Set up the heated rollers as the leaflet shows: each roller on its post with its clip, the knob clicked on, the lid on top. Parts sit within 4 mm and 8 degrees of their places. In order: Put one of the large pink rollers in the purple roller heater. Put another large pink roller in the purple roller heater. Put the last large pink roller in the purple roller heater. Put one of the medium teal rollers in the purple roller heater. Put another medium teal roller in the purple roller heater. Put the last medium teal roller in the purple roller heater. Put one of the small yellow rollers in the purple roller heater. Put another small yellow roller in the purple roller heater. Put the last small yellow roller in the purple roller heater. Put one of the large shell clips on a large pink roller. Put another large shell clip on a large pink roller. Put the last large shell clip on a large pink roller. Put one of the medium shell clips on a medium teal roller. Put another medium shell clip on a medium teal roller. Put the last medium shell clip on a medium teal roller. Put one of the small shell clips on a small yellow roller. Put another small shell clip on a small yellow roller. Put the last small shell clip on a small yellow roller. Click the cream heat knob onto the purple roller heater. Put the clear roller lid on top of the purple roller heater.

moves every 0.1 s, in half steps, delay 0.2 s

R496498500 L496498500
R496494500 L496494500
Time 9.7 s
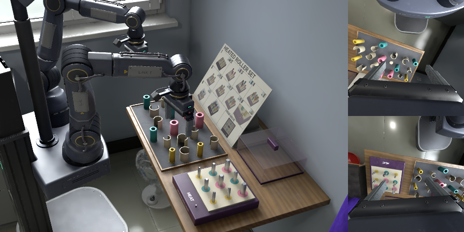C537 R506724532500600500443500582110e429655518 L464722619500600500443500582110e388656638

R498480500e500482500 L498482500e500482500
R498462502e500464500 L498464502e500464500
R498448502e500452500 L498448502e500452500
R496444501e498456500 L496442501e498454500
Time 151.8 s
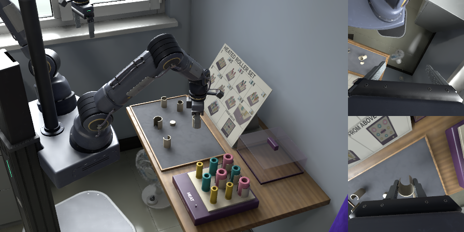C537 R527764586502600500488500401038e493654537 L406700663500600500438500578110e332642637

R516482434496594497500
R517480432496594497500
R515480432494594497500
R515482432494596497500
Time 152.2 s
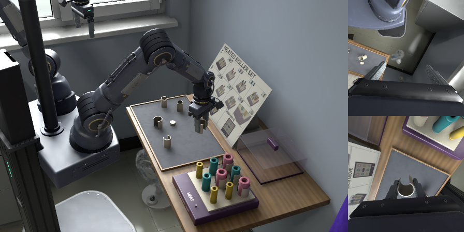C537 R530761575503600497435500424038e487649534 L406700663500600500438500578110e332642637

R514482433494596499500
R514482433496594499500
R514482433496594501500
R512482433496594501500
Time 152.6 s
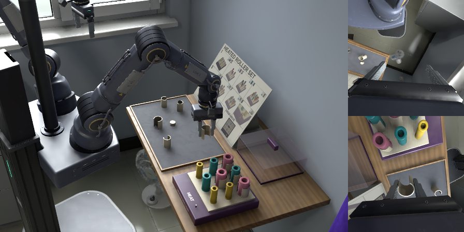C537 R534757559501600491400500491038e484647533 L406700663500600500438500578110e332642637

R512480435496594501500
R512482435496594501500
R512486435497594504500
R514492437497592504500
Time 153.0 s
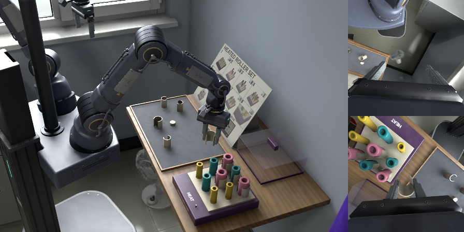C537 R537753546494599490416500555038e483646532 L406700663500600500438500578110e332642637

R512504445497584504500
R508514455497568504500
R503518472500542502500
R501516486500518500500
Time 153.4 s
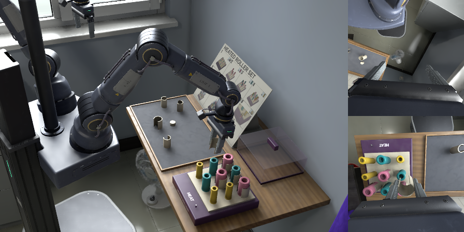C537 R540752534486599495466500594038e485648531 L406700663500600500438500578110e332642637

R498510498500504500500
hold
hold
hold
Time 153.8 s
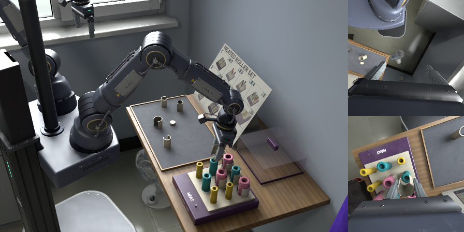C537 R541755530484599497485500599038e488650530 L406700663500600500438500578110e332642637

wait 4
R496504501
R494512501
R494518501
R494518499500502498500
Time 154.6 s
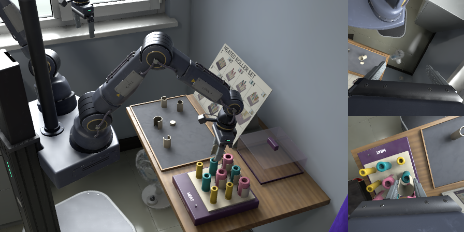C537 R541756530484599497485500599038e488650530 L406700663500600500438500578110e332642637

R496518499502500490500
R496522499503500484500
R496530499504500478500
R496542499504500478500
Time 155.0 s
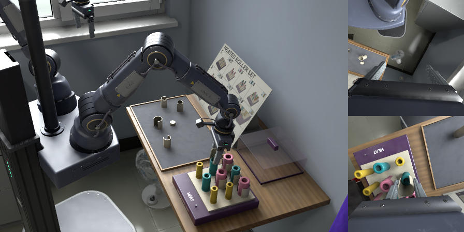C537 R540760530488599498485500599038e488651530 L406700663500600500438500578110e332642637

R496554499503500486500
R498562500
R500548500
R500528500
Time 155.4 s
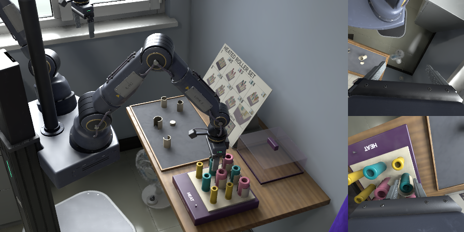C537 R540770530500600500485500599038e489651529 L406700663500600500438500578110e332642637

R498510498
hold
hold
hold
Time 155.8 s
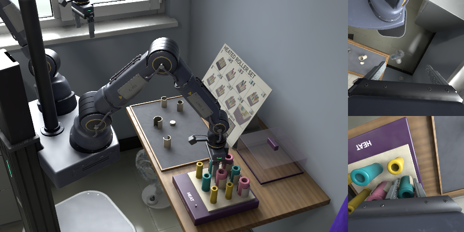C537 R540776530500600500485500599038e493655530 L406700663500600500438500578110e332642637

R496500499500500500510
R496500499500500500508
hold
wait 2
R500498500
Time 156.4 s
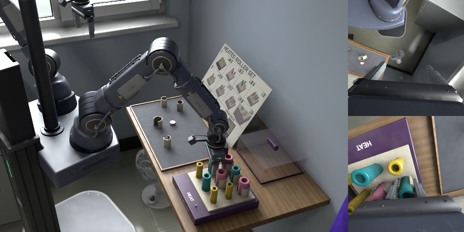C537 R540776530500600500485500599043e493654530 L406700663500600500438500578110e332642637

hold
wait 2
R498470500
R498440500
R498416500
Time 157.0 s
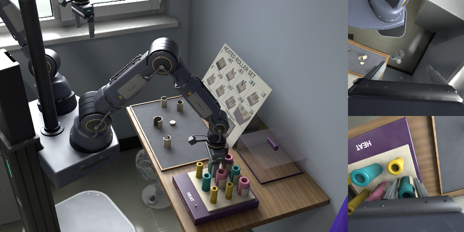C537 R540776530500600500485500599046e493655530 L406700663500600500438500578110e332642637

R493414505
R483428523500496500500
R467454545500492500500
R450482570500490500500
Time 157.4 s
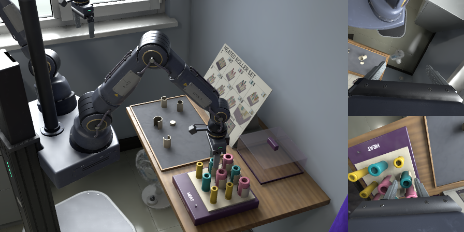C537 R540761530500600500486500599046e484647528 L406700663500600500438500578110e332642637

R439500586500488500503
R433510597500486500500
R434512596500486500500
R435514596500486500500
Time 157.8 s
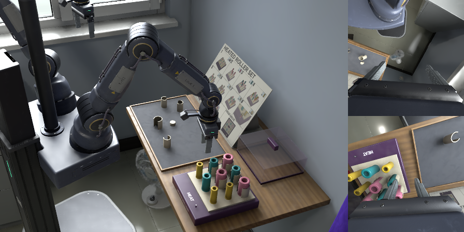C537 R531756544500600500479500598046e477642530 L406700663500600500438500578110e332642637

R434514596500484500500
R433514597500484502500
R434514594502486500500
R434514596502486500500
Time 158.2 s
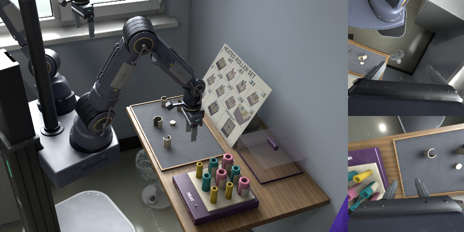C537 R517759564501600499469501595049e475640537 L406700663500600500438500578110e332642637

R434514596502486500503
R434514596500486500500
R433514597500486500500
R435516596502484500500
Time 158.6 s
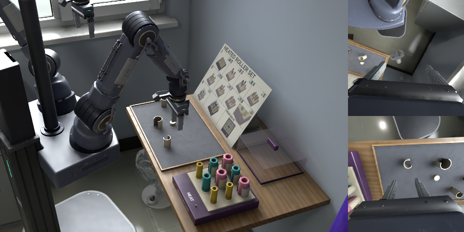C537 R504762583500600500459500591049e474641547 L406700663500600500438500578110e332642637

R439518588502486500500
R445530575502488500500
R459538557500492500500
R476534530
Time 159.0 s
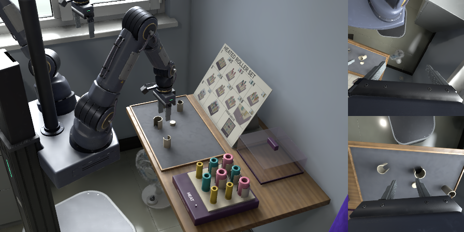C537 R491766603500600500450500587052e473643562 L406700663500600500438500578110e332642637

R492520511502498500500
R498510500
hold
hold
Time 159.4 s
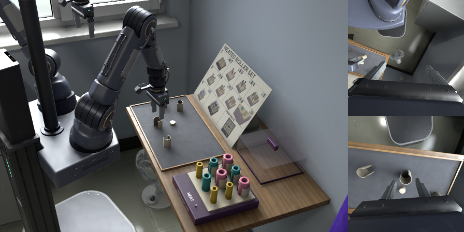C537 R485772611500600500447501585052e472647572 L406700663500600500438500578110e332642637

hold
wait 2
R502498498
R503500496
hold
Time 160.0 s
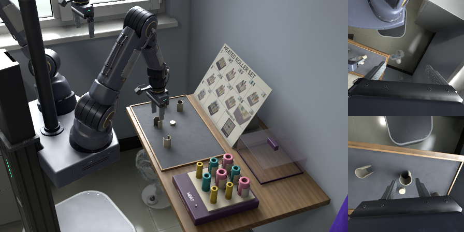C537 R485773611500600500446500584052e473647572 L405700663500600500438500578110e332642637

R498500498
hold
R498502498
R500520498
R500540498
R500552498
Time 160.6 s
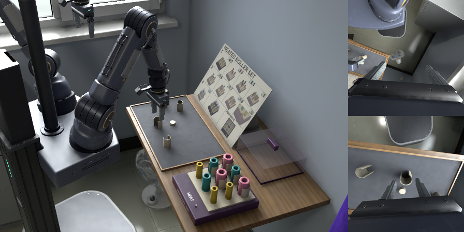C537 R486773611500600500446500584052e473647572 L405700663500600500438500578110e332642637

R498550498
R498536498
R498518498500500500478
hold
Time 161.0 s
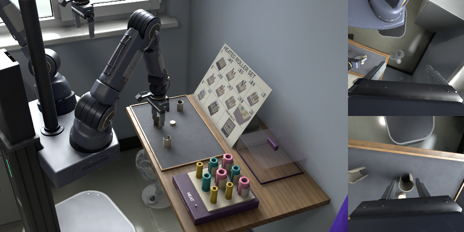C537 R486783611500600500446500584052e476653579 L406700663500600500438500578110e332642637

R500502500
hold
hold
hold
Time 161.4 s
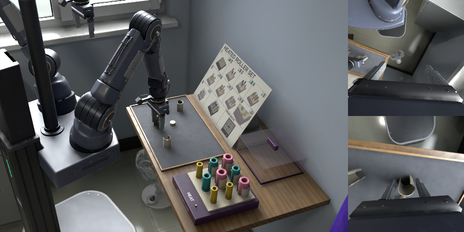C537 R486785611500600500446500584046e476655581 L405700663500600500438500578110e332642637

hold
hold
R498470498
R498442498
R501420496
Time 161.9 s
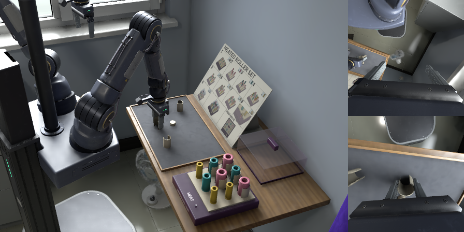C537 R486785611500600500446500584038e476655581 L406700663500600500438500578110e332642637

R503422486
R516430460500504502500
R531446432497508504500
R543464410497510504500
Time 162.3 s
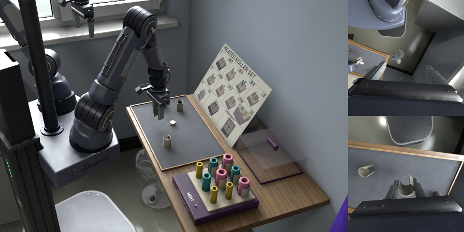C537 R486770609500600500446500584038e473647571 L405700663500600500438500578110e332642637

R545474400497512504500
R546480395497512504500
R549480391497512504500
R546482395497512504500
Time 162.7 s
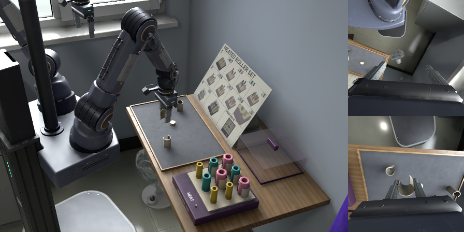C537 R495763591497600499453500588038e473641554 L406700663500600500438500578110e332642637

R548482393497514504500
R548482395497512504500
R548482393497512506500
R548482397497512504500
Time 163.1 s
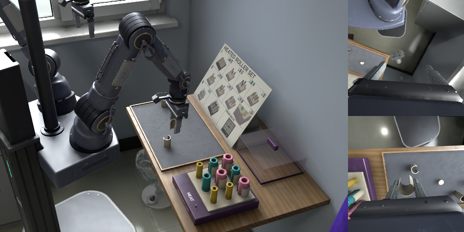C537 R505759570494600498461500592038e472639540 L406700663500600500438500578110e332642637

R548482395497512504500
R548480395497512504500
R548480393497512504500
R548482395499512504500
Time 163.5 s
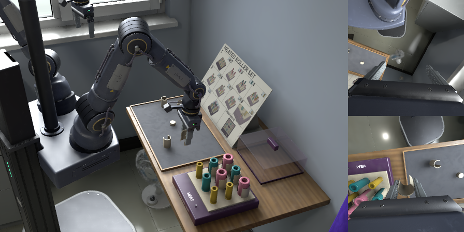C537 R515755548491600497469500595038e471639531 L406700663500600500438500578110e332642637

R546482397499512504500
R548484395497512506500
R545488399497512504500
R538504414499510504500
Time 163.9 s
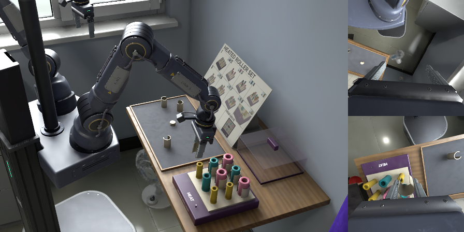C537 R525752527487599498477499597038e473641526 L406700663500600500438500578110e332642637

R528518434500508502500
R517524461
R507518483
hold
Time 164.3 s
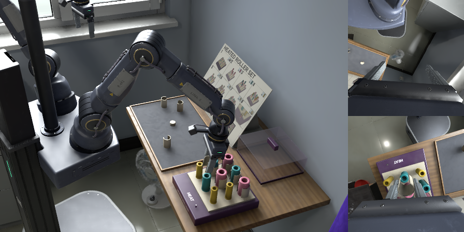C537 R533753511484599498484499599038e481646525 L406700663500600500438500578110e332642637

R498502502
hold
hold
hold
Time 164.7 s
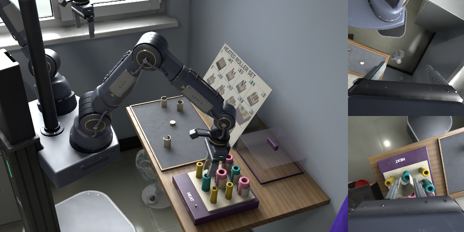C537 R533755510485599498484500599038e483647524 L406700663500600500438500578110e332642637

hold
R496498501
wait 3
R498506502
R498514502
R496518501500500502500
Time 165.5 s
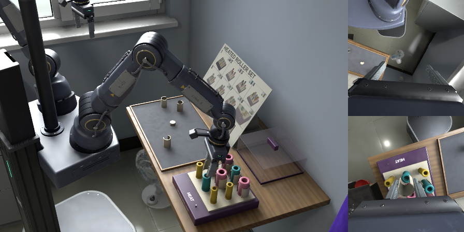C537 R533755510485599498484500599038e483647524 L406700663500600500438500578110e332642637

R496516499500500500500
R496518499501500492500
R494522499503500484500
R496530499502500478500
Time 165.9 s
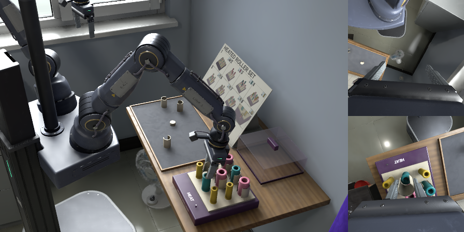C537 R533759510484599498484500599038e485649525 L406700663500600500438500578110e332642637

R496540499502500478500
R498556500503500486500
R498562498501500494500
R498550500
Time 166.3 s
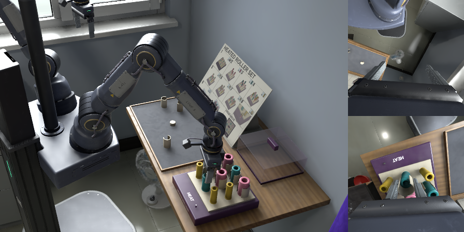C537 R532765510497600499484500599038e483648523 L406700663500600500438500578110e332642637

R498528500
R498510500
hold
hold
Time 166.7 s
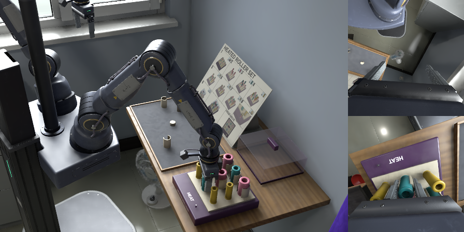C537 R532775510499600500484500599038e489653522 L406700663500600500438500578110e332642637

hold
R498500500500500500510
R498500500500500500508
hold
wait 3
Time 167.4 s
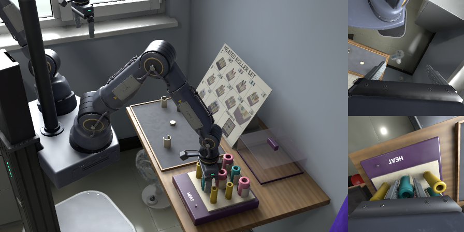C537 R532776510500600500484500599043e489653522 L406700663500600500438500578110e332642637

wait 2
R498472500
R498444500
R498420500
R495416505500502500500
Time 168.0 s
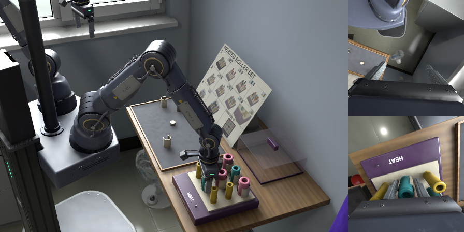C537 R532774510500600500484500599046e488652522 L406700663500600500438500578110e332642637

R488428522500508500500
R476450542500516500500
R463474570500526500500
R451492591502532500500
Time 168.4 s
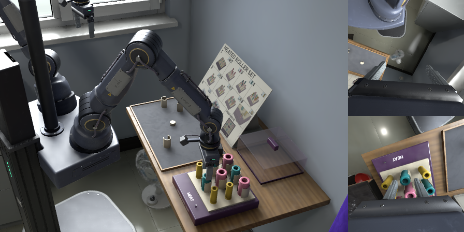C537 R531759512500600500486500599046e477644523 L406700663500600500438500578110e332642637

R447504600502536500500
R447508600500536500500
R445510602500538500500
R445510600500538500500
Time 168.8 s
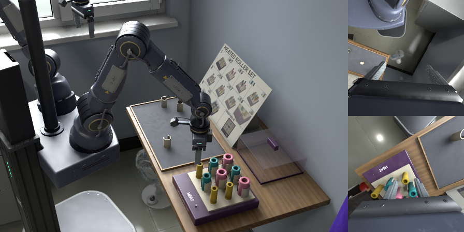C537 R523756528500600500507500600046e470639525 L406700663500600500438500578110e332642637

R447508600502538500500
R447508598502538500500
R447512600502538500500
R450518594500536500500
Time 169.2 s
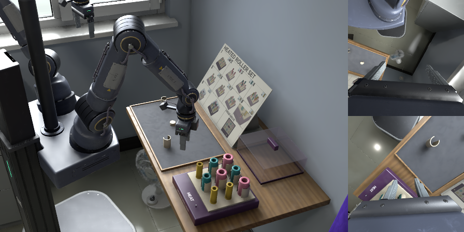C537 R513758547500600499529501596046e467637531 L406700663500600500438500578110e332642637

R451526591500534500500
R454536585502532500500
R463548566502524500500
R476552544502516500500
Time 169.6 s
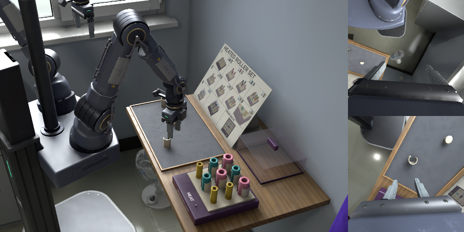C537 R502762569500600499555501583046e468637543 L406700663500600500438500578110e332642637

R487542524502510500500
R495526507
hold
R498502498
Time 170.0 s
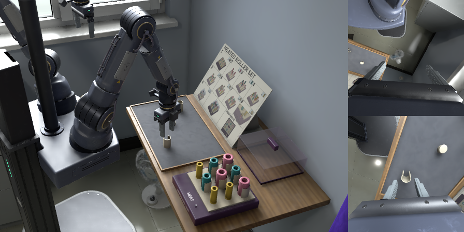C537 R496771580500600499566500575046e472642557 L406700663500600500438500578110e332642637

hold
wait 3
R500500498
R501500496
hold
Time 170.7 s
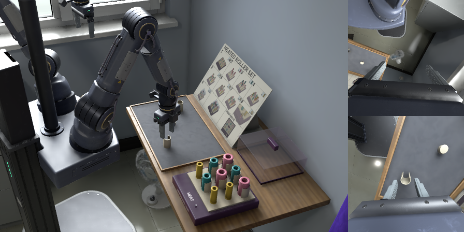C537 R496773580500600500566500575046e473642558 L406700663500600500438500578110e332642637

hold
hold
R498520500
R498542500
R498554498
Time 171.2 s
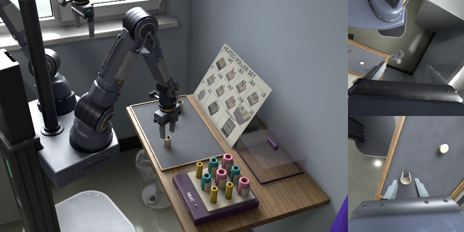C537 R496773579500600500566500575046e474642558 L406700663500600500438500578110e332642637

R500550498
R500536498
R500518500500500500477
R498506500
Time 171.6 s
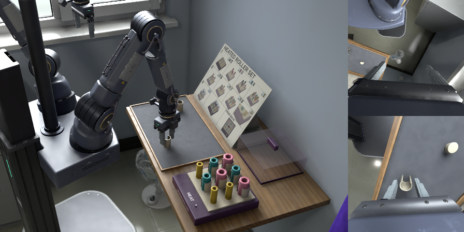C537 R496783579500600500566500575046e480649565 L406700663500600500438500578110e332642637

hold
hold
R498500498
hold
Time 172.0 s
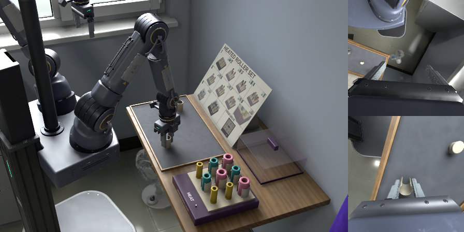C537 R496785580500600500566500575031e482651567 L406700663500600500438500578110e332642637

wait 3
R500474498
R500444498
R501418496e450446440
R504410491500496500500e447448425
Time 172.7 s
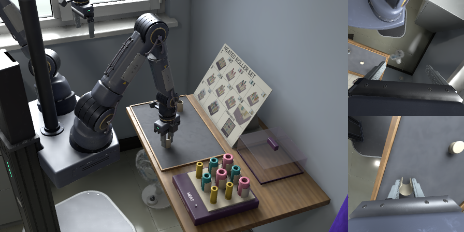C537 R496784579500600500566500575031e481650566 L406700663500600500438500578110e332642637

R519412473500486500500
R533428451502478502500
R549446432501470504500
R556460419501464504500
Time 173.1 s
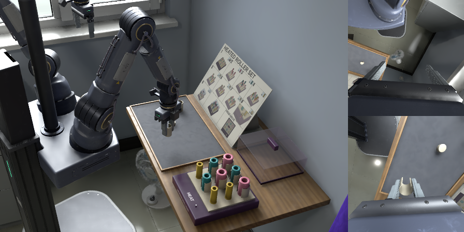C537 R498767577500600500563500577031e471640551 L405700663500600500438500578110e332642637

R558474417501462504500
R556480417501462504500
R556486417501462504500
R556486419501462504500
